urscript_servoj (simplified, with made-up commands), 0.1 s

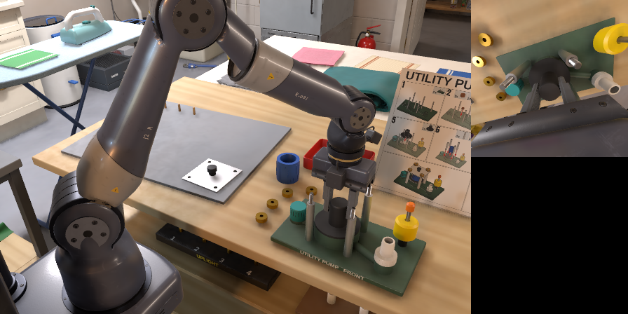R joints 41 37 83 0 59 -39, 413 -313 87, 0 0 -100, -4 -100 0, 37. Torso joints 487. Base. Camera -275 -528 651, 70 47 -53, 54 -84 -4
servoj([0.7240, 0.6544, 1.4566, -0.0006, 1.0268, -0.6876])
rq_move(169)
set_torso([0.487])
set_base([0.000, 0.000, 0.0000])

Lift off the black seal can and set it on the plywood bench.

servoj([0.7228, 0.6496, 1.4538, -0.0010, 1.0349, -0.6857])
rq_move(192)
